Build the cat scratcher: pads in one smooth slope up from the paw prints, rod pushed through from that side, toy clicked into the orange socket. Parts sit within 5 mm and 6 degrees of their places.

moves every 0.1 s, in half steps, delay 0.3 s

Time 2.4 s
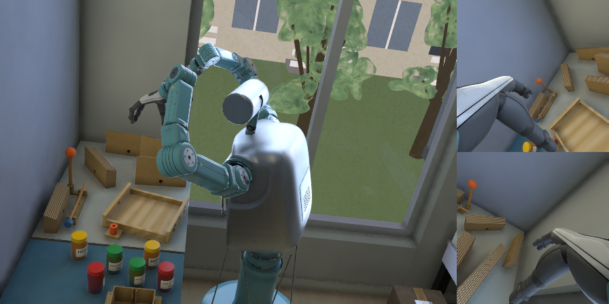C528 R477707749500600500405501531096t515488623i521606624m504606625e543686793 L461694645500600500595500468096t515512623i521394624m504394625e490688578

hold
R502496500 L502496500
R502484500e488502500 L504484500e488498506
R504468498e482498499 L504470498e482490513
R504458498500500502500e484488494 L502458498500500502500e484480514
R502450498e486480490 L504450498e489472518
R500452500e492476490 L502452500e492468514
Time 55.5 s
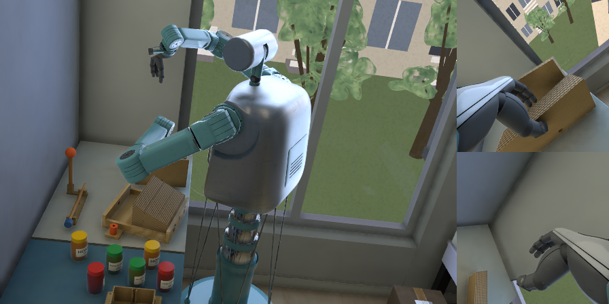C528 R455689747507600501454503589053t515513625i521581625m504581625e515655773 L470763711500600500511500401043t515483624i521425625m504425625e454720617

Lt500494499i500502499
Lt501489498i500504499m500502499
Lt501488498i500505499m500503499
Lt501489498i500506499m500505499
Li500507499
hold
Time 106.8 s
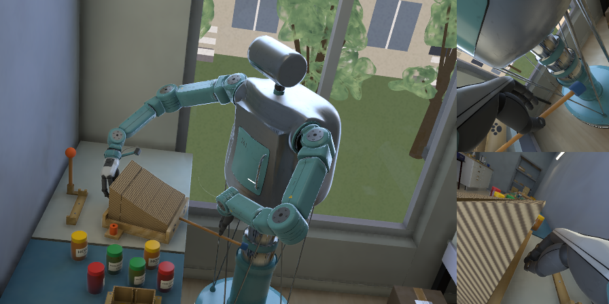C528 R430779659518594471473477407000t515541624i522551626m504550625e469709742 L536784633482598503482500402028t515475624i522431625m504432625e575714552

L496522500500500502500
L496518502
L496516502
L496516500
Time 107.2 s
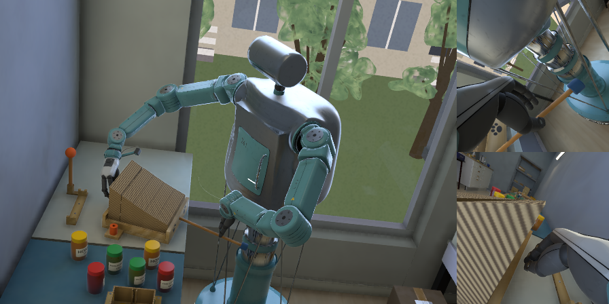C528 R430779659518594471473477407000t515541624i522551626m504550625e469709742 L535787633478597504482500402028t515475624i522431625m504432625e577716553

L498510500
hold
hold
L500500500
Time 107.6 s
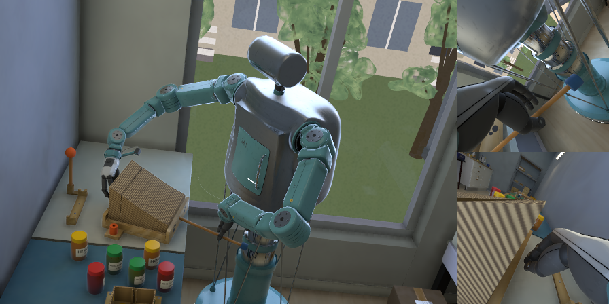C528 R430779659518594471473477407000t515541624i522551626m504550625e469709742 L535790633478597504482500402028t515475624i522431625m504432625e576717554

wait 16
Lt500499500i499501500m500501500
Lt500495500i500505500m500505500
Li500505500
Lt500495500i500505500m500505500
Lt500496500i500505500m500505500
Lt500496500i500505500m500505500
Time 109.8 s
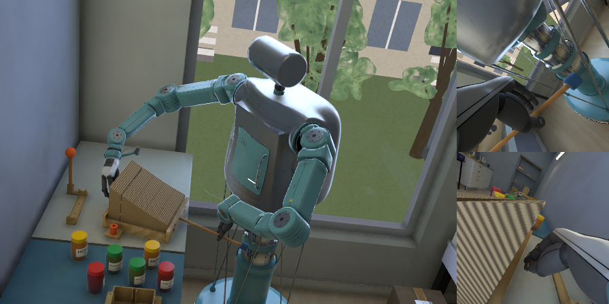C528 R430779659518594471473477407000t515541624i522551626m504550625e469709742 L535790633478597504482500402021t515471624i521435625m504436625e576717554

Lt500496500i500505500m500505500
Lt500496500i500505500m500505500
Lt500496500i500505500m500505500
Lt500501500i500506500m499500500
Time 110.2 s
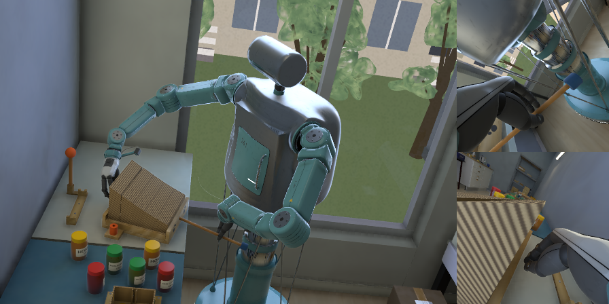C528 R430779659518594471473477407000t515541624i522551626m504550625e469709742 L535790633478597504482500402011t515467624i521441626m504441625e576717554

Lt500498499i500502499m500501499
Lt500494498i499503499m500502499
Lt501492498i499501498
Li500502499
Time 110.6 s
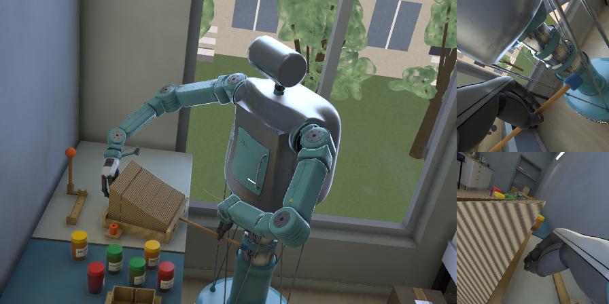C528 R430779659518594471473477407000t515541624i522551626m504550625e469709742 L535790633478597504482500402008t515468625i522445626m504443625e576717554

hold
Lt500495499i500503499
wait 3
L500496500500500496500t501493498i500504499m500503499
L500490498500500494500t501488497i499507498m500504498
L500488498498502492500t501485495i499509497m500506497
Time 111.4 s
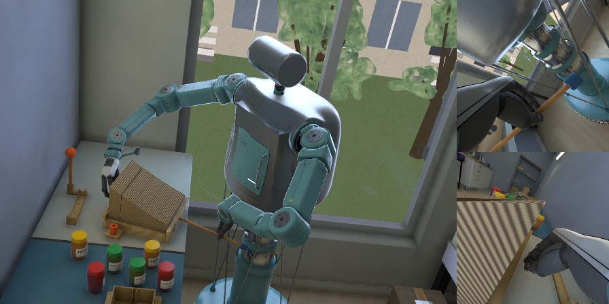C528 R430779659518594471473477407000t515541624i522551626m504550625e469709742 L535790633478597504482500402007t515466625i521444625m504444626e576717554

L500488498498502492500
L500490498498502492500t502485495i500510496
L500488498500500492500m501506497
L500488498500502492500
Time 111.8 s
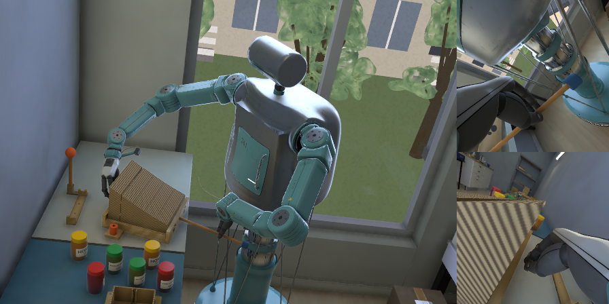C528 R430779659518594471473477407000t515541624i522551626m504550625e469709742 L535788633484599503481500402005t515464624i521444625m504444625e574716554

L500488498498502492500
L500490498498502494500
L500490500498500494500
L500490500500500492500
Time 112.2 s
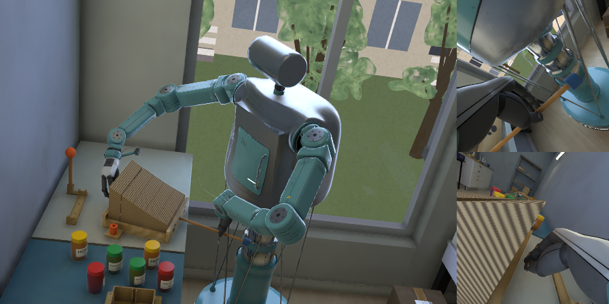C528 R430779659518594471473477407000t515541624i522551626m504550625e469709742 L535786632489599502480500402005t515465624i522445625m505444625e572714554

L500488498500502492500
L498488498498502492500
L498490498498502492500
L500490498498502492500
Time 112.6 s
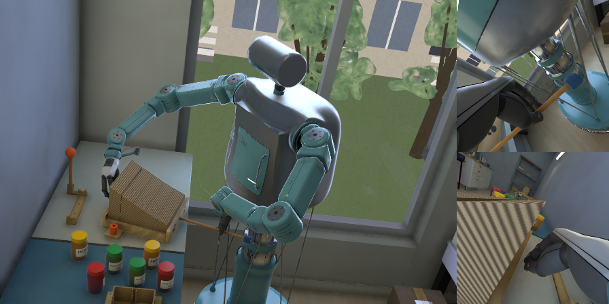C528 R430779659518594471473477407000t515541624i522551626m504550625e469709742 L535783632494600502479500402005t516465624i522445625m505444625e570713554

L500490498498502494500
hold
L500498500
hold
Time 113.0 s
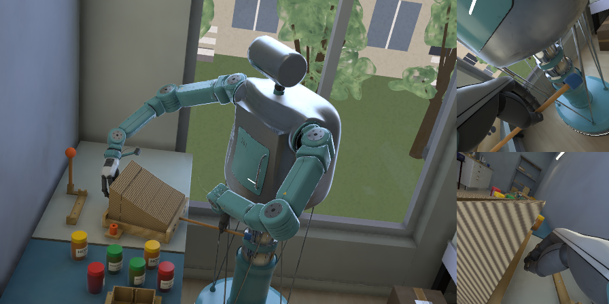C528 R430779659518594471473477407000t515541624i522551626m504550625e469709742 L535781632499600500478500402005t516465624i522445625m505444625e568712554

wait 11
R506500500 L494500502
R512500498 L488500502t501483494m500507497
R514500498 L476498505i498510496
R512502498 L464498507t500482494
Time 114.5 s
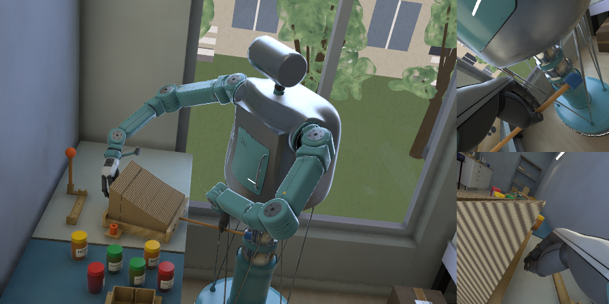C528 R430779659518594471473477407000t515541624i522551626m504550625e469709742 L535781632500600500478500402005t516465624i522445625m505444625e567712555

R508502498 L452498509
L446498510e465496519
L442496510t496483494i500511496
L440496510
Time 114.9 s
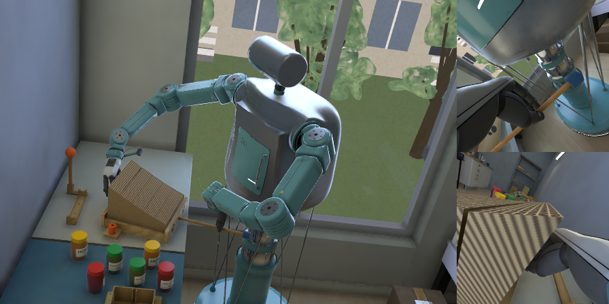C528 R431779659516594471473477407000t515541624i521551626m504550625e470708744 L530781633501600500477500403005t519464625i521444625m505444625e563713557

L440498510
R512502496 L440498510
Ri500498499 L442496512t494484494
L442496512
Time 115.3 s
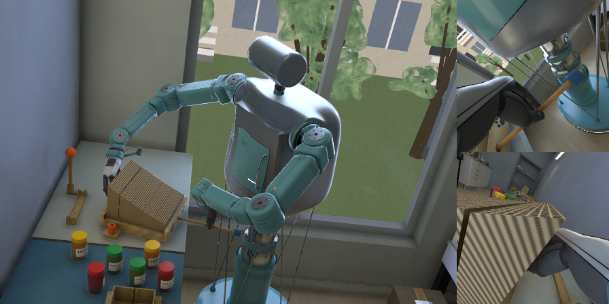C528 R431779659516594471472477407000t515541624i521551626m504550625e470708744 L521781635501600500477500403005t519464625i522444626m504444625e557713562

Rt501504499 L442496512
L452500509t501490496m500502499
L460502507t502494498i499505498m500501500
L466500507t501502502i500501501m500496502
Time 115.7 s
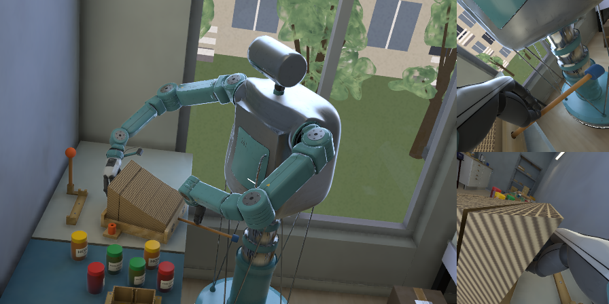C528 R432779659517594471473477407000t515541624i521551625m504550625e470708744 L509781637500600500478500403000t514457622i521449624m505449623e550713568

L480502505t500501502
Lt500503501i500499500m500498501
L500502500t500496498i499502498m500501499
Lt500493497i499505498m500504499
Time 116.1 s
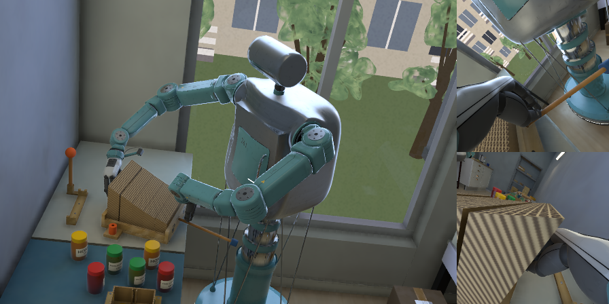C528 R432779659517594471473477407000t515541624i521551626m504550625e470708744 L503781639500600500478500402000t516459624i521448626m505446625e546713572

Lm500504499
Lt500492497i500506498m500504499
Lt500495499i500503499m500502500
Lt500494499i500504499
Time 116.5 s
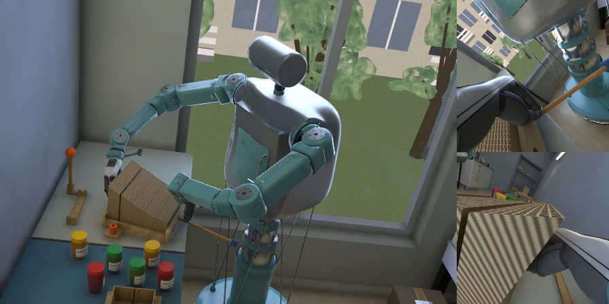C528 R432779659517594471473477407000t515541624i521551626m504550625e470708744 L503781639499600500478500402000t516459623i521449625m504448625e546713572

Lt500494498m500503499
Rt500503498i500498499 Lt500495498i499503498m500502499
Li499504498
hold
L500498500t500496499i500503499
L508484498500502500500t500499500i500501500m500501500
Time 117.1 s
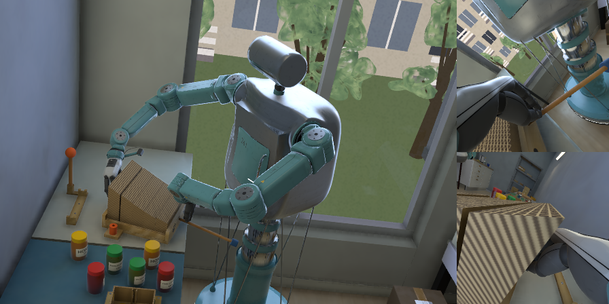C528 R432779659517594471473477407000t514541624i521551625m504550625e470709744 L503781639499600500478500402000t516459624i521448625m504448625e546713572

Rt501504499 L520468493500504500500t500501500i500499500m500499500e507478478
L546470489500508502500t500505500i500495500m500493500e519478463
L572482486500514504500t500511500i500488500m500488500e533486457
L592492481500522504500t500516500i500484500m500485500e545492455
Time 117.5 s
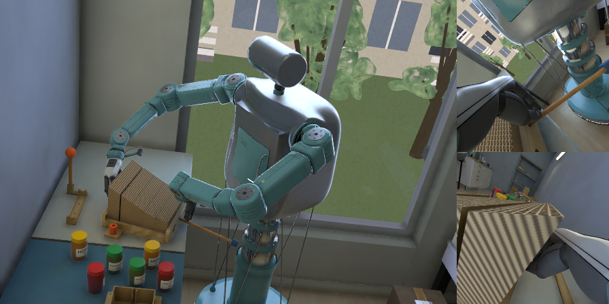C528 R432779659517594471473477407000t514541624i521551625m504550625e470709744 L505777638499600500476499403000t515459624i521448625m504448625e547711570

L601496477500524504500t500518501i500482501m500483501e551492455
L607500477500526504500
L607502479500526504500i500493500
L601500479500524504500
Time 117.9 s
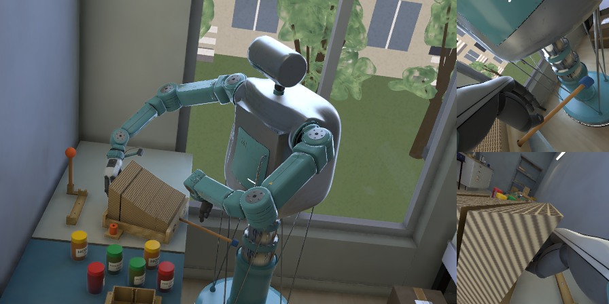C528 R432779659518594471473477407000t515541624i521551625m504550625e470709744 L525775634495600500461498408031t515476624i521430625m504430625e556709560

L594500481500522502500
L572500486500518502500
L548500491500512502500
L524500493
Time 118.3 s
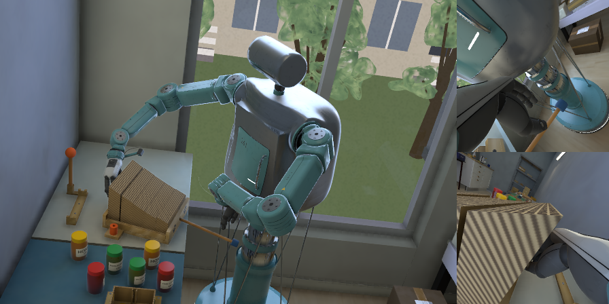C528 R433779659518594471473477407000t515541624i521551625m504550625e470709744 L544775630492600501448497415040t515481625i521426625m504426626e568708552

hold
hold
hold
L500520500
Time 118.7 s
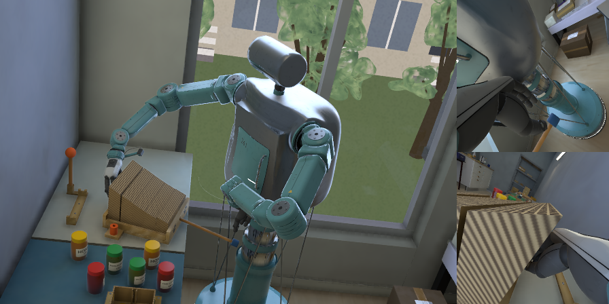C528 R433779659518594471473477407000t515542624i521551625m504550625e470709744 L551775629491600502443496418040t515481625i521426625m504426626e572708550

L500540500
L502552500
L502556500500502500500e496520512
L500554500
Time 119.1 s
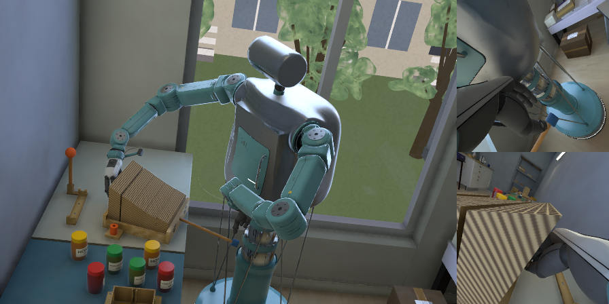C528 R433779659518594471473477407000t515542624i521551625m504550625e470709744 L550779628491600502443496418040t515481625i521426625m504426626e572710551

L500546498
L500536498
L500528500
L500516502
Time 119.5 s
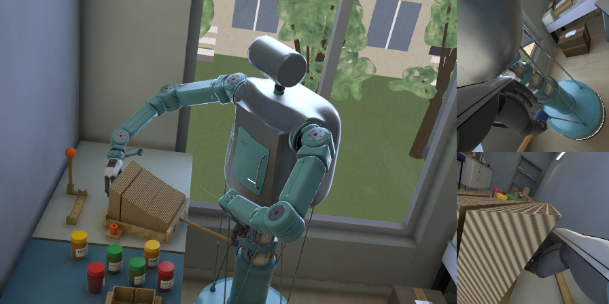C528 R433779659518594471473477407000t515542624i521551625m504550625e470709744 L551791628491600502442496418040t515481625i521426625m504426626e572714554

hold
hold
hold
L500500498
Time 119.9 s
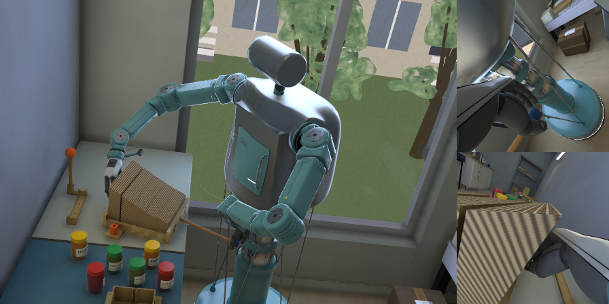C528 R433779659518594471473477407000t515542624i521551625m504550625e470709744 L551794628491600502442496418040t515481625i521426625m504426626e572716555

Lt500496500i500502500m500503500
L500498498t500493500i500504500m500505500
Li500504500m500505500
Lt500494500i500504500m500505500
Lt500495500i500504500m500505500
Lt500495500i500504500m500505500
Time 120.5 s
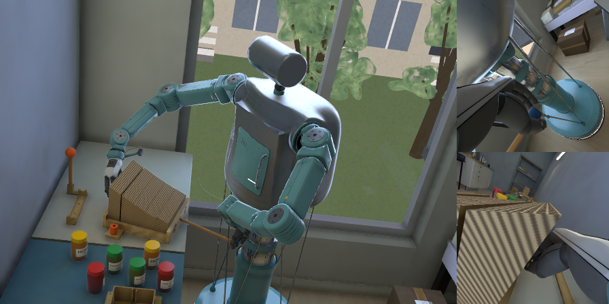C528 R433779659518594471473477407000t515542624i521551625m504550625e470709744 L551794628491600502442496418031t515476625i521429625m504430626e572716555

Lt500495500i500504500m500506500
Lt500500499i500504500m500501499
Li500504500m500500499
Li500504500
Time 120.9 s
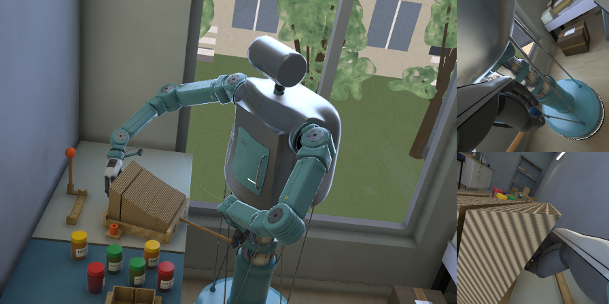C528 R433779659518594471473477407000t515542624i521551625m504550625e470709744 L551793628491600502442496418023t515472625i521433625m504435626e572716555

Li500505500
Lt500501500i500505500
Li500505500
Li500506500
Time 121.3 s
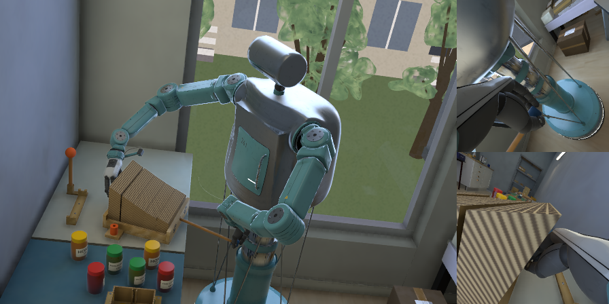C528 R433779659518594471473477407000t515542624i521551625m504550625e470709744 L551794628491600502442496418022t515473624i521438625m504434625e572716555

Li500506500
Li500507499
Li500506499
Lt500495499i500505498m500501500
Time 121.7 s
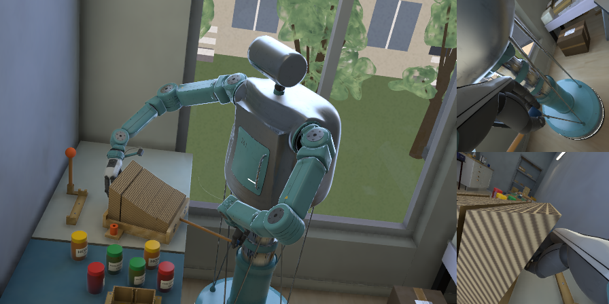C528 R433779659518594471473477407000t515542624i521551625m504550625e470709744 L551794628491600502442496418020t515474624i521443626m504434625e572716555

Lt500490498i499507497m500503499
Lt501487497i499508496m500504499
Lm500503499
Li499508497m500504499
hold
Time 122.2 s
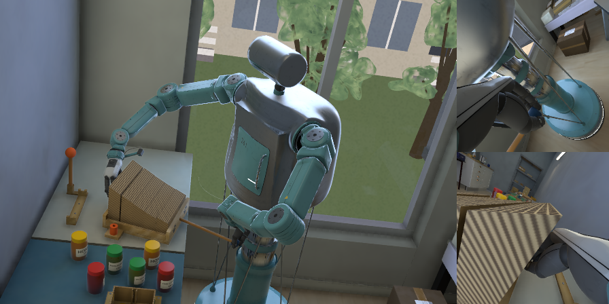C528 R432779659518594471473477407000t515542624i521551625m504550625e470709744 L551794628491600502442496418015t515471624i521446625m504435625e572716554

hold
L500488498500502500500
L502476496
L502470496500502500500
L502470496500502500500
L502470496500502500500
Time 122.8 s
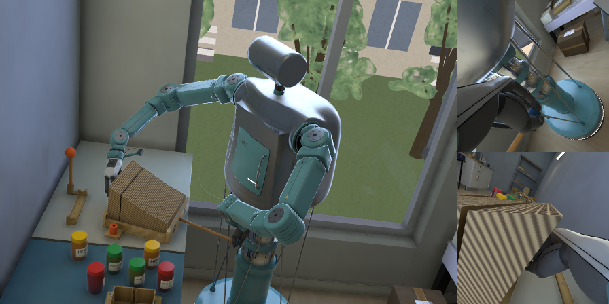C528 R432779659518594471473477407000t515542624i521551625m504550625e470709744 L551790628491600502442496419015t515471624i521447625m504435625e572715554

L502470496500502500500
L502470498
L500474498500502500500t500489498m500505499
L500486498
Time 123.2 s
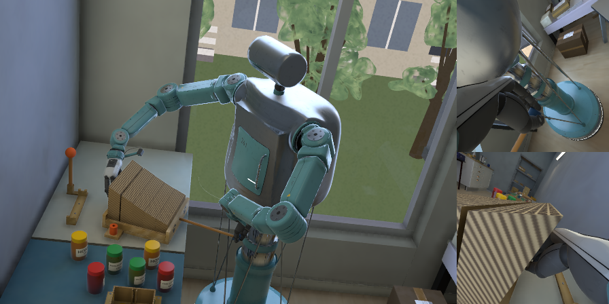C528 R432779659518594471473477407000t515542624i521551625m504550625e470709744 L552785627491600502441496420014t516471624i521447625m504436625e573711552

Lt500491498i499505498m500505498
Lt499492498
Lt499494498i500504499m501504498
Lt499491497i500506498m501505498
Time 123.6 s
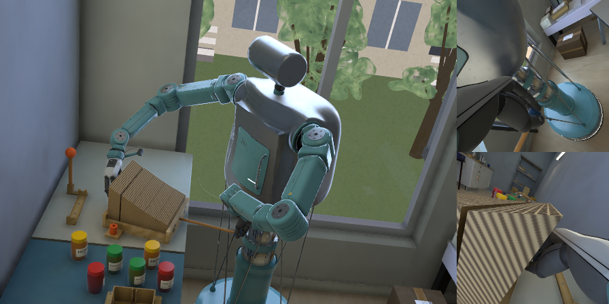C528 R432779659518594471473477407000t515542624i521551625m504550625e470709744 L552781626491600502440496420014t515471624i521448625m504436625e573710551

L496500502t500487496i500508497m501506497
L490500502t500490498i499505498m500505498
L486498502i499505498
L484498502t499489497i499507498m500506498
L480500503t499488496i499509496m501508497
L478500505i499511496
Rt500503499 L478498505t498487496i498512495m501510496
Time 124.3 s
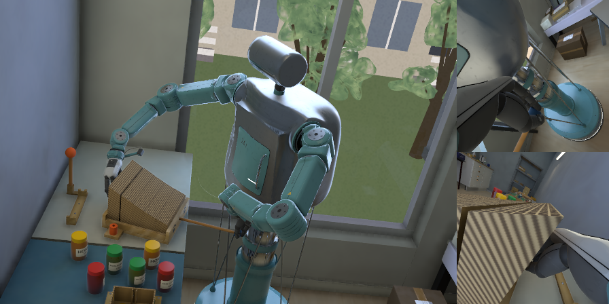C528 R432779659517594472473477407000t515542624i521551625m504550625e470709744 L551781627492600502440497420013t516469624i522446625m504435625e572710552

L478498505
L478500503
L476500503
L476498505
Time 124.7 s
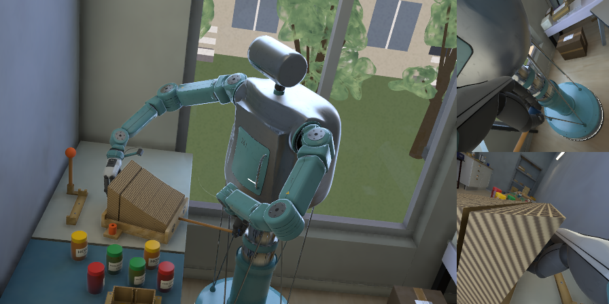C528 R432779659517594471473477407000t514542624i521551625m504550625e470708744 L549781627493600502440497420013t517468624i522446625m505434626e570710552

L478498505
L478500503
L478500503
L478498505
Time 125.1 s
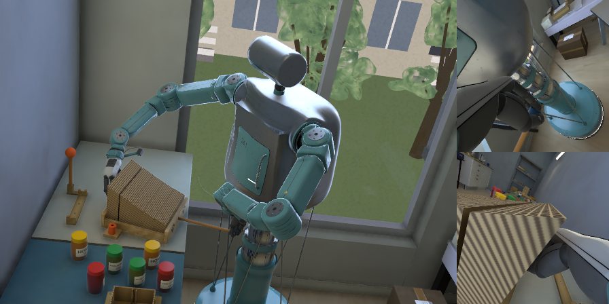C528 R431779659517594471473477407000t514541624i521551625m504550625e470708744 L546781628493600502440497420013t516468624i522446625m505434626e568710553

L480498505t497488496i499511496
L482498503
hold
hold
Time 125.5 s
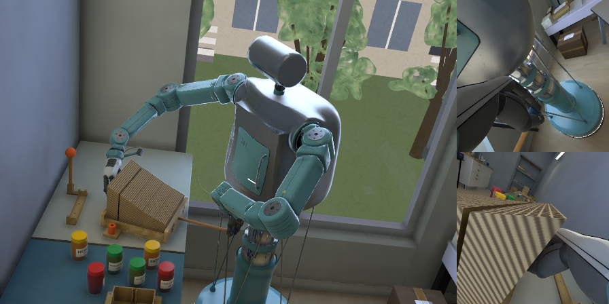C528 R431779659517594472473477407000t514541624i521551625m504550625e470708744 L544781628493600502440497420013t516468624i522446625m505434626e567711554

hold
L480500501
L468500503
L458498503500502502500
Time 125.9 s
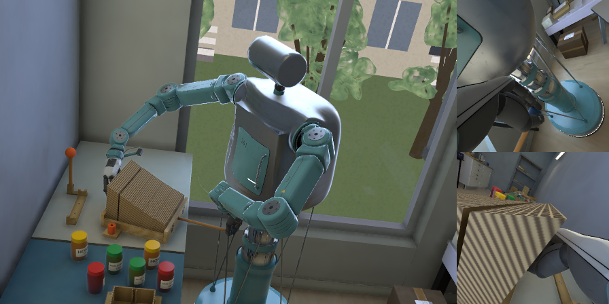C528 R431779659516594472473477407000t514541624i521551625m504550625e470708744 L543781629493600502440497420013t517468624i523447626m505434626e566711554

Ri501499500 L452498505e468494515
L450498507
L450498511
Rt500503499 L448498511
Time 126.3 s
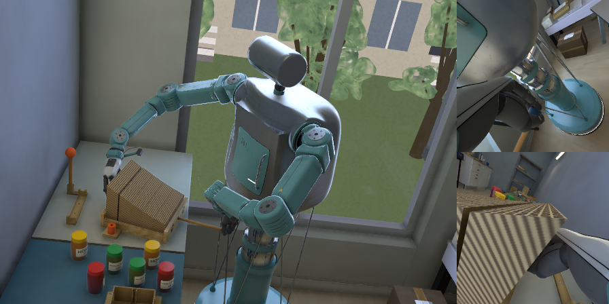C528 R431779659516594472473477407000t514541624i521551625m504550625e470708744 L537782629493600502439497421013t517468624i523447626m505434626e562711557

L448498511
L450498511
L450498511
L448498511
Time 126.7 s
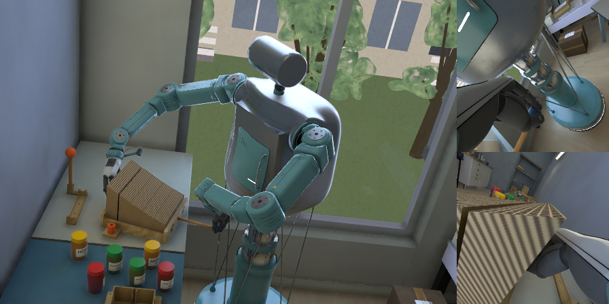C528 R431779659516594472472477407000t514541624i521550625m504550625e470708744 L528782631493600502439497421013t517468624i523447626m505434626e557711561

L448498511
L450498511
L450498511
L450496511
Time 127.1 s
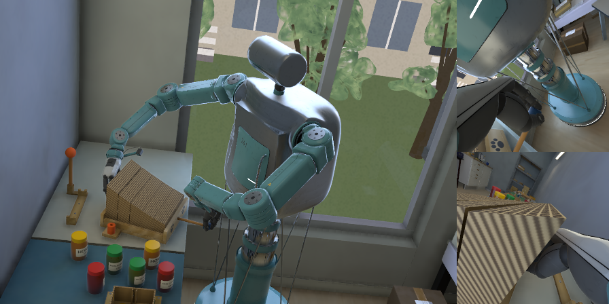C528 R431779659516595472472477407000t514541624i521550625m504550625e470708744 L521782633493600502439497421013t517468624i523447626m505434626e551711565

L450498513
Rt500503499 L450498513
L452498513
L450498513e473492529
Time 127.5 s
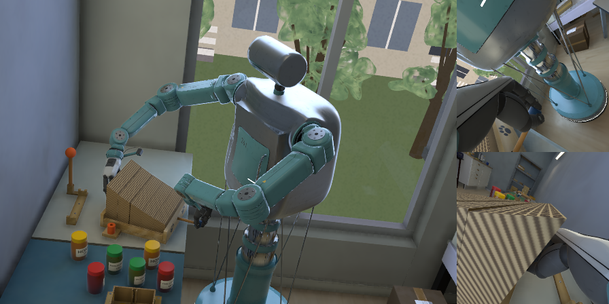C528 R431779659516595472472477407000t514541624i521550625m504550625e470708744 L513782635493600502439497421013t517468624i523447626m505434626e547712571

L452498511t496488497m500511496
L460498509
Ri501500500 L470498509
L474498507
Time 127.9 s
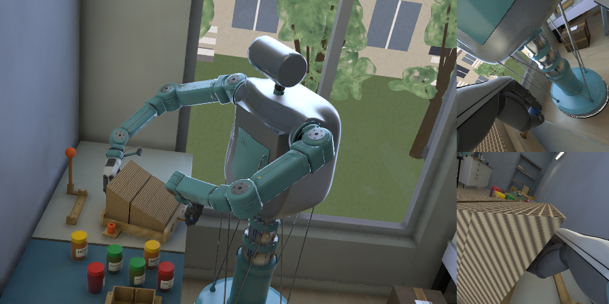C528 R431779659516594472472477407000t514541624i521550625m504550625e470708744 L504782637493600502439497421013t516469624i523447626m505435625e541711576

L476500507
L478500507
L480500507
L480500507
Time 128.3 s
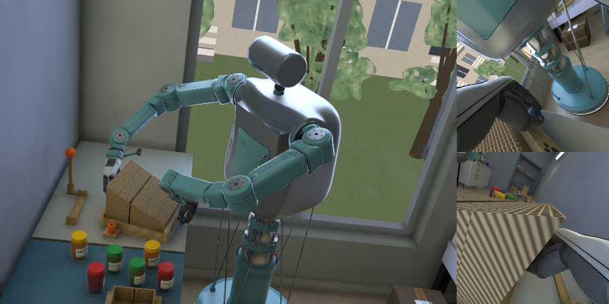C528 R431779659516595472472477407000t514541624i521550625m504550625e470708744 L500781637493600502439497421013t516469624i522448625m504435625e539711580

L480500507
Rt500503499 Lt500486495i498511495m500507497
hold
hold
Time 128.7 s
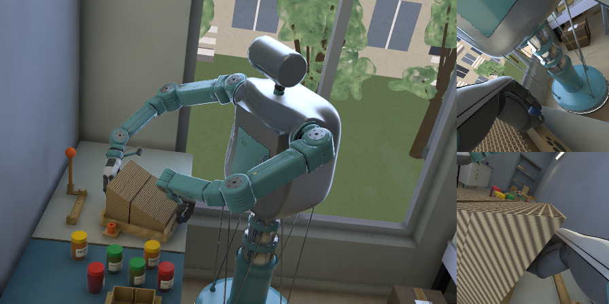C528 R431779659516595472472477407000t514541624i521550625m504550625e470708744 L498781638493600501439497421013t517469624i523447626m504435626e538711582

Ri501501500
R514500494t500502499
R502496496t500495500i501509502m500507501 L494498502
R492488500t500481501i502522503m500517502 L502498500
R488468500t500472501i501529502m500527501 L508500498
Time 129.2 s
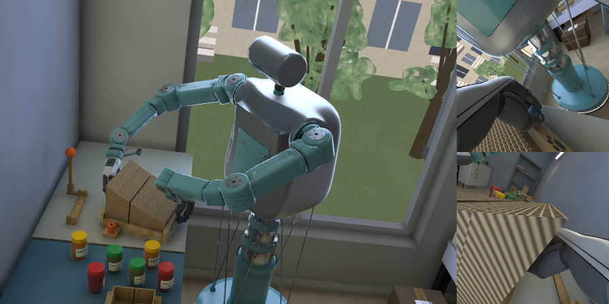C528 R430779660516595472472477407000t514541624i522550625m504550625e470708744 L498782638493600502439497421012t518467624i523446626m504434626e538711582

R490448502500502500500t500476500i500526499m500520499 L512500498t500490497i498508497m500506498
R488424504502506502500t501486499m500515498 L512500498t501496499i500501500m500502500
R484410504504508502500t501495499i499506499m500507499e491440524 L508500500t502500500i501496501m500499500
R474406507506514502500t501499500i499501500e491436520 Lt501501500i501494501m501498500
